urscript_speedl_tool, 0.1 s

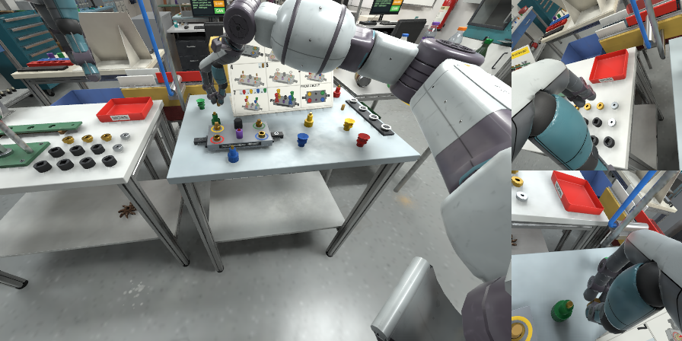R -132 282 639, 0 100 1, -78 -1 62, 2, tips 22 46 153, 34 67 155, 9 69 154. L -332 108 409, 0 100 0, 62 0 -78, 119, tips 22 14 152, 30 -130 154, 6 -130 154. Base. Camera 374, 0 71 71, 100 0 0

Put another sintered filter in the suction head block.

speedl(in_tool([0.192, -0.146, -0.025, -0.02, 0.00, -0.65]), a=5) # right
rq_move(255) # right
set_thumb([0.000, 0.000, 0.000]) # right
set_index([0.000, 0.000, 0.000]) # right
set_middle([0.000, 0.000, 0.000]) # right
speedl(in_tool([0.000, 0.000, 0.000, 0.00, 0.00, 0.00]), a=5) # left
rq_move(0) # left
set_thumb([0.000, 0.000, 0.000]) # left
set_index([0.000, 0.000, 0.000]) # left
set_middle([0.000, 0.000, 0.000]) # left
set_base([0.000, 0.000, 0.00])
